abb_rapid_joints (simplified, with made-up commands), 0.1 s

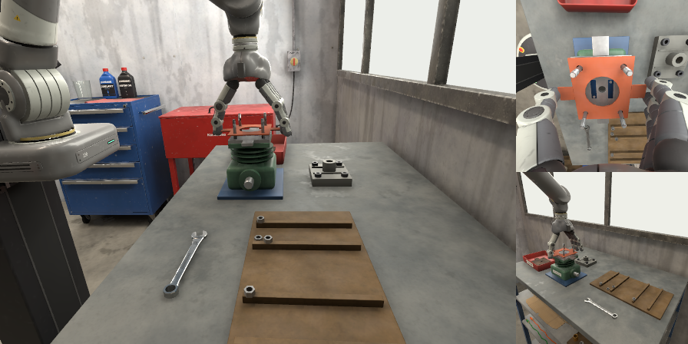R joints 21 20 31 107 -30 66 4, 561 38 160, 0 0 -100, 99 -14 0, 148, tips 0 -86 177, 30 83 180, 0 85 178, -30 96 176. Torso joints 742. Camera 608 -696 308, -4 94 -35, 100 3 -5
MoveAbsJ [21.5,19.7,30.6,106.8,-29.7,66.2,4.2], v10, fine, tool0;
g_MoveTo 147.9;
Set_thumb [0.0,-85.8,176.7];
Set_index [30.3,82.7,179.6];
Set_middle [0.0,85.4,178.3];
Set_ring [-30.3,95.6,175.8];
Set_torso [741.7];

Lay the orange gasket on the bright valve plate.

MoveAbsJ [21.4,20.1,30.4,107.1,-29.7,65.3,4.7], v40, fine, tool0;
g_MoveTo 132.9;
Set_thumb [0.0,-77.6,179.3];
Set_index [30.3,77.5,180.9];
Set_middle [0.0,77.1,180.8];
Set_ring [-30.3,96.3,175.6];
